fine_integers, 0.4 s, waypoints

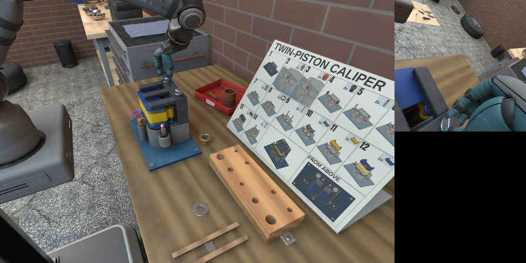R 486 53 175, 1 0 -100, -36 93 -1, 10, tips 13 26 104, 20 48 105, 5 50 106. Base. Camera 305 -563 457, 32 72 -62, 90 -43 -3
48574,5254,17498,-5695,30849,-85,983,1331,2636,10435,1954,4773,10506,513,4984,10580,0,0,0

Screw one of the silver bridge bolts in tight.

48562,5227,17470,11385,29229,-17,0,1506,4896,9504,1764,3769,10074,458,3625,9908,4,-3,-1
